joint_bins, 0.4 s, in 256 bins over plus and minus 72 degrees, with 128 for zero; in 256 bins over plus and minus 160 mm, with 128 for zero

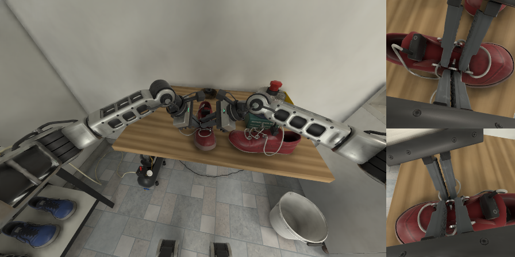R joints 62 39 -70 97 -93 46 -51, 505 -23 83, 25 73 -64, 94 -2 35, 15. L joints 60 27 -63 97 -118 70 -36, 510 8 71, 31 -47 -83, -93 2 -36, 4. Torso joints 406. Base. Camera 121 4 431, 71 3 -71, 5 -100 0

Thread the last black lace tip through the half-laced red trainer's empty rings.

128 128 128 128 128 128 128 0 128 128 128 128 128 128 128 0 128 128 128 128
